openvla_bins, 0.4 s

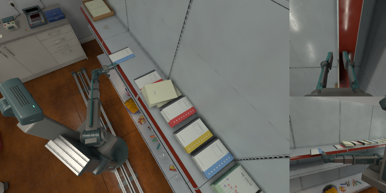R -315 -336 1429, 86 -44 26, -1 49 87, 29. Base. Camera 1115, 1 -46 -89

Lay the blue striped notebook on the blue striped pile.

100 87 150 128 127 127 76 128 128 128
